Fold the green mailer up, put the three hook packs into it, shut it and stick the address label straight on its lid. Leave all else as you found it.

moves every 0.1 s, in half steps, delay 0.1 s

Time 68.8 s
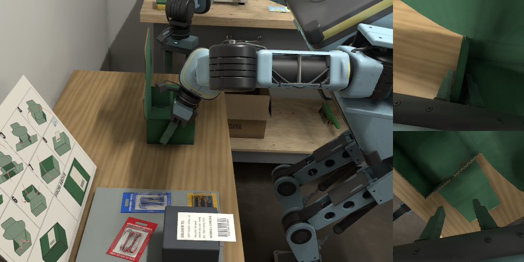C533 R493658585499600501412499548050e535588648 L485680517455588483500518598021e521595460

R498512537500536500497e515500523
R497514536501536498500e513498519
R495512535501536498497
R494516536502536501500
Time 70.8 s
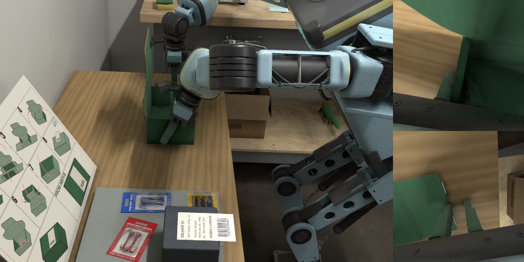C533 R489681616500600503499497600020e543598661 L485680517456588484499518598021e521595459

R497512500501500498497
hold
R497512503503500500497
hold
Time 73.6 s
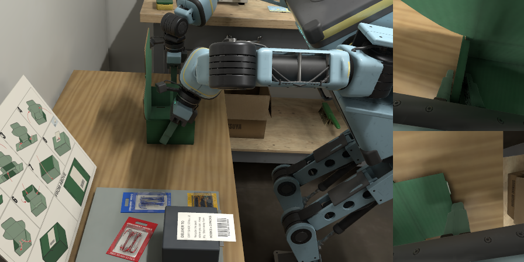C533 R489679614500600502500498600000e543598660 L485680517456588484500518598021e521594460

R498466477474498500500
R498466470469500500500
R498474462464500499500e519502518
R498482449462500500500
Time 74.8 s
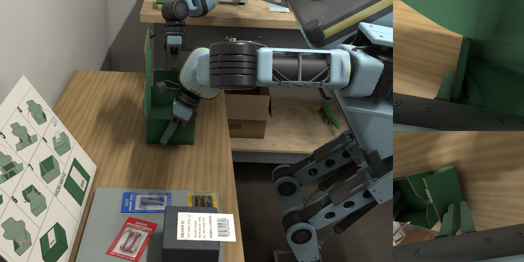C533 R489663592501590457499543590023e547599664 L485680517455588484499518598021e521594460

R497472466500500500540e486484486
R499490450503500500540e476492475
R499498432503500500538e468494466
R498510413e456494449
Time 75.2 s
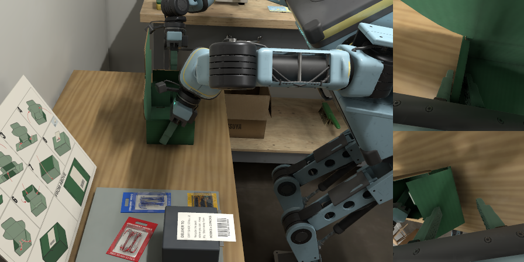C533 R489658582500591458499542591081e542596659 L485680517455588484499518598021e521594460

R498518411503500500487
R497518428507500501500
R499524460512500502474
R495522483516502508500
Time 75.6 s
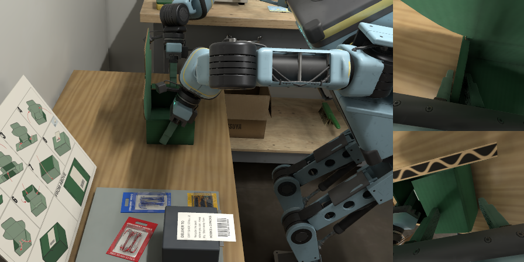C533 R489662567499593464499536593063e534595648 L485680517455588484499518598021e521594460

R491526498519506515494
R489526501516508521500
R489528504515508525491
R488526505516506531500
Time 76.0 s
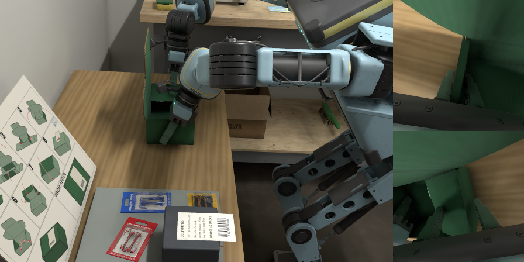C533 R488667567484595474499526597049e532592645 L485680517455588484499518598021e521594460

R488524505517506532485e494478482
R486524504520506529500
R485522506523504526476
R484518510525502526500
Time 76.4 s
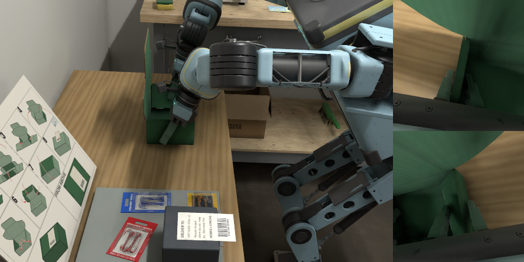C533 R486671569463592490499511599025e530589640 L485680517455588484499518598021e521594460

R484516510528500523500
R486520511531500512500
R489522514530500504500
R492518509520500501500
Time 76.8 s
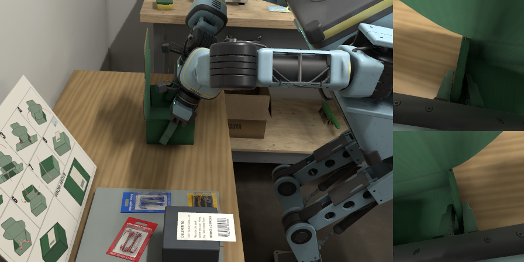C533 R485672571453588508498490599016e527587632 L485680517456588483499518598021e521595460

hold
R493516505504502498500
hold
R493516505
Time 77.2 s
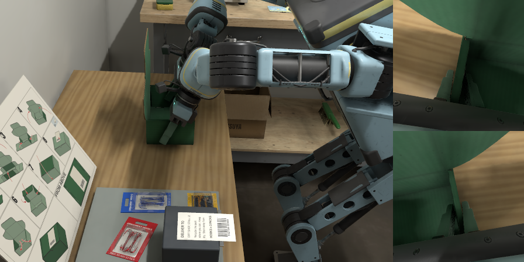C533 R484673571452587510498488599016e526587631 L485680517456588483499518598021e521595460

hold
hold
hold
hold
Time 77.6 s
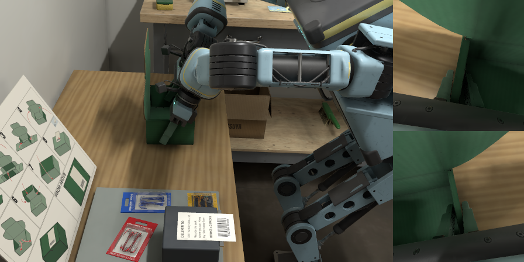C533 R484673571453587510498487599015e526588631 L485680517456588483499518598021e521594460

hold
hold
hold
R492520504511502499500e492500475
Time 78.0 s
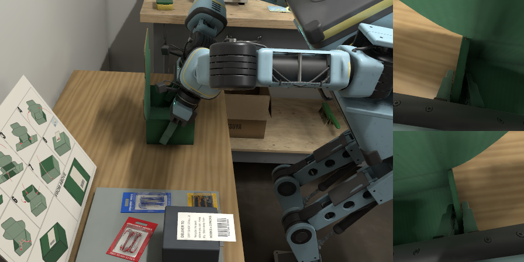C533 R484673571453587510498487599015e526588631 L485680517456588483499518598021e521594460

R489528504517502498500
R490530502514502499500
R492532504508502499497
R492538504
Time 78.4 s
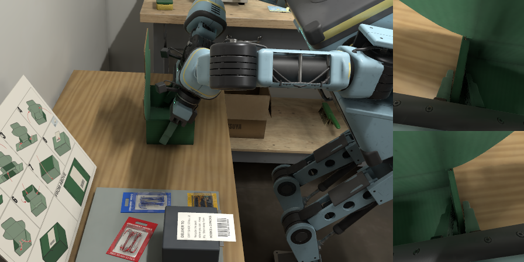C533 R484675572452586516498481598019e525588627 L485680517456588483499518598021e521595460

R492544504505502497500
R495544503
R497544503507504498497
R497546503507504498500
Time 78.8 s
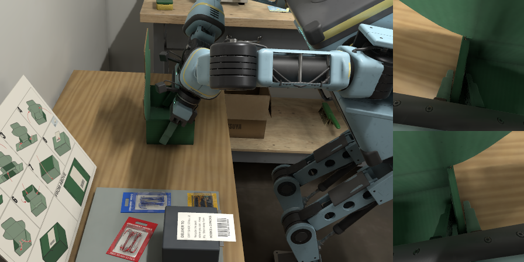C533 R483678572453587516498481598022e524590626 L485680517456588483499518598021e521595460

R497546500
R497542500
hold
hold
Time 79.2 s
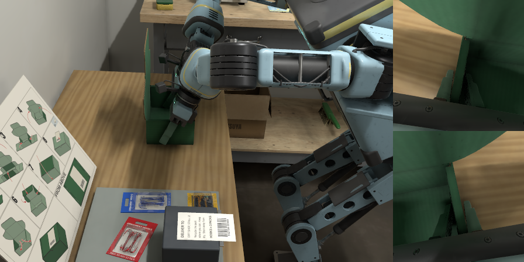C533 R483679572454587516498481598022e524591626 L485680517456588483499518598021e521595460

hold
R496518502505500504490 L496510499495502506490
R499500502505500504510e498490490 L496500499495502506510
R499496502505500504508e497488487 L497498500495502506509
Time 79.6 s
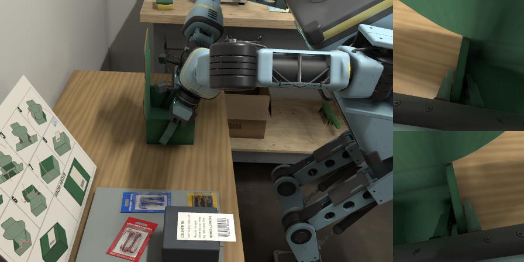C533 R483679572455588515499482598021e525590627 L485680517456588484499518598021e521594459

Re499494489
hold
R500498500500500503500 L502500501500502503500
R508476494486500501500 L510478503514500501500
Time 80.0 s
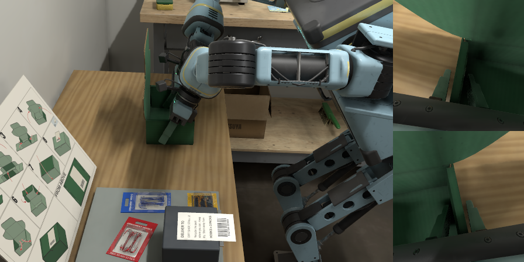C533 R483678572454587517499480598030e524589626 L485679517454587482499519598030e521594460

R519450487474500500500 L522452505526500503500
R527434489480500499500 L529434506520500504500
R533434494e518460522 L532432505507500501500
R532434495e517452511 L532432505
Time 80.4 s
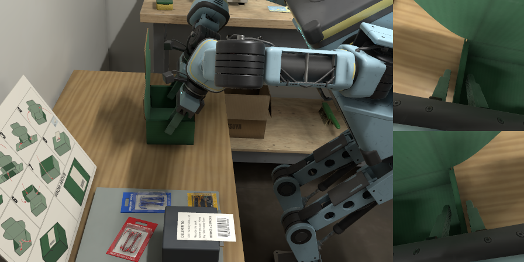C533 R489665570454588506499493600030e529583634 L491667518453588493499507600030e524587451

R530436498500498500510e518456512 L531436500500500497536
R516446505501486498500 L524446461502500491500
R501460514502474494500 L513458420503498484500
R495466516504466493500 L508466398504498480500
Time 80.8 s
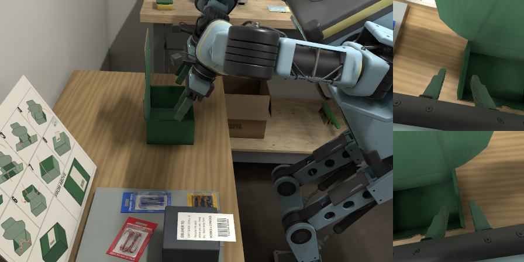C533 R492654571454589502489492599040e533575639 L496655510458591494499506600063e530580441

R493466515504464493500 L505466396503498477500
R495466516504466493500 L499470396503498477500e564494415
R495466519502466494500 L488480397502498478500
R495466519502466494500 L474494396502498478500
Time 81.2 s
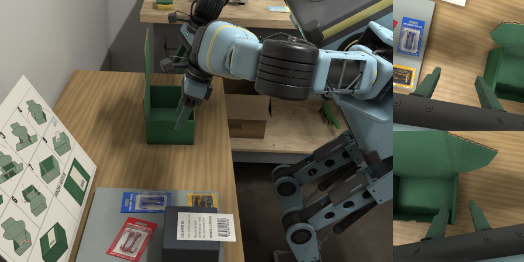C533 R491646575459591493463491593040e539573648 L495649488473596496499503600066e544580422

R495468519504466493500 L463506400502498478500
R493466518505466494500e517512530 L455512404504498480500
R493466518504464493500 L452512404504498480500
R495468516504464493500 L453514405502498478500e500512497
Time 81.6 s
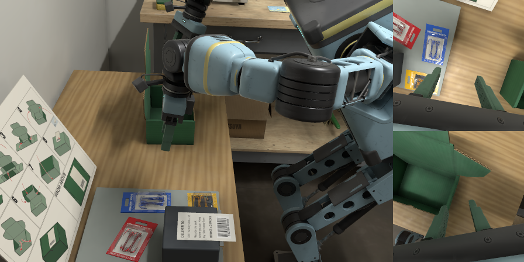C533 R490639579467593485440491580040e543575654 L486650467489599499498501600066e549585416

R492470516502466494500 L457522411502498481500e491510505
R489472514502466494500 L466550431501500486500
R486476511504466493500 L477570455499500492500
R481480508505464494500 L488554480
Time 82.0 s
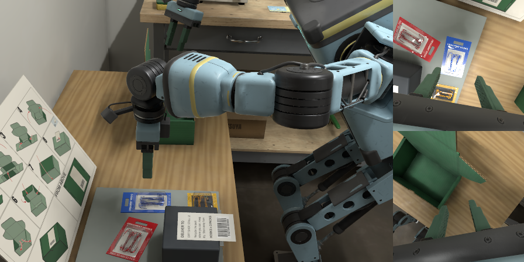C533 R488632582476595480422493562040e545575656 L479660452500600500497500600066e546589417

R479484504505466494500 L497520495
R476486501502466494500
R472490500502466494500
R467494496502464494500e477502471
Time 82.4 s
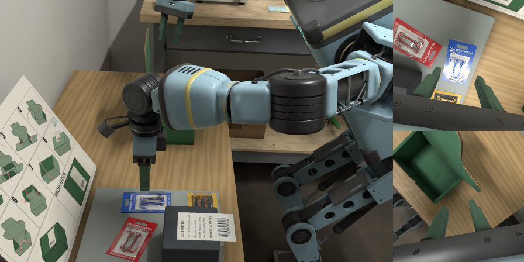C533 R483629582486596478408496540040e541577652 L478662451500600500497500600066e545591417

R464496494505464494500
R462496492505466494500
R462498492502466494500
R461498494502466494500
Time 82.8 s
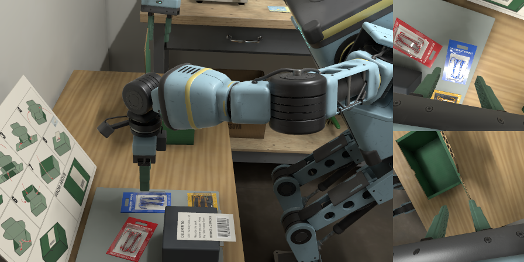C533 R475628581496597478401500515040e535579644 L478663451500600500497500600066e545591417

R464498494504468495500
R478498495503480497500
hold
hold
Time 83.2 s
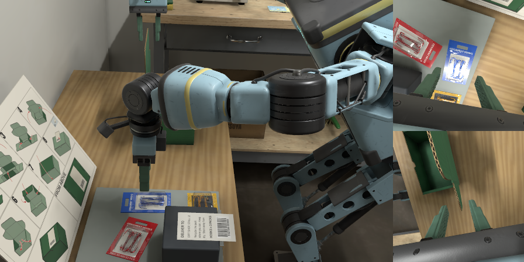C533 R470628580503598479400503499040e530580637 L478663451500600500497500600066e545591417

hold
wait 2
L501500498
L501498498
hold
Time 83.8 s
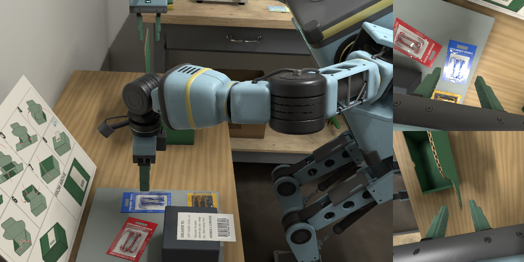C533 R470628580502598479400502499040e531580637 L478662451500600500497500600066e546591417

hold
hold
L503524500
L504548501
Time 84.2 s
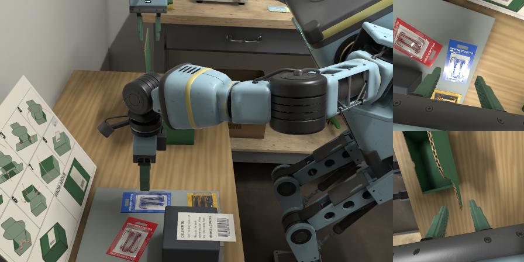C533 R470628580502598479400502499040e531580637 L478664451500600500497500600066e546591417

R501500498 L503558500
L500554500500502500500
L500546500
L500536500
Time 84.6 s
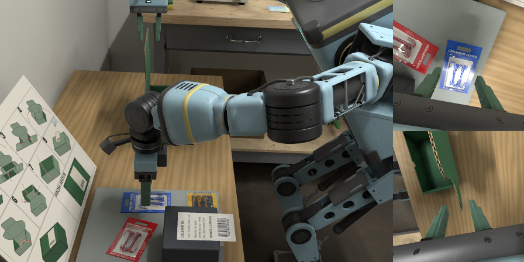C533 R470628580502598479400502499040e531580637 L479675451500600500498500600066e544596418

L500518500
hold
hold
L499500502500500500472
hold
